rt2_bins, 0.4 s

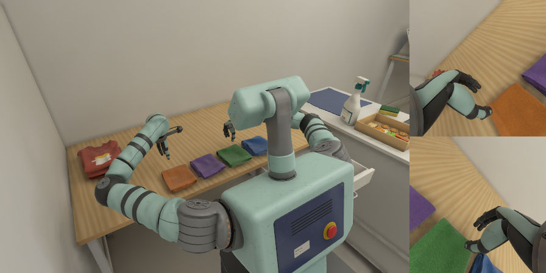R 598 -183 874, -5 0 -100, 100 -1 -5, 34, tips 12 16 105, 18 62 105, 4 63 105. L 607 146 895, -21 -9 -97, -98 0 21, 44, tips 13 -11 104, 18 -68 105, 3 -67 105. Base. Camera -209 378 1523, 74 -39 -55, -49 -87 -4

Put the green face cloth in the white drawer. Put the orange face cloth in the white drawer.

0 133 132 115 129 146 128 148 128 128 128 128 128 128 128 128 128 128 121 108 134 128 127 113 128 128 128 128 128 128 128 128 128 128 128 128
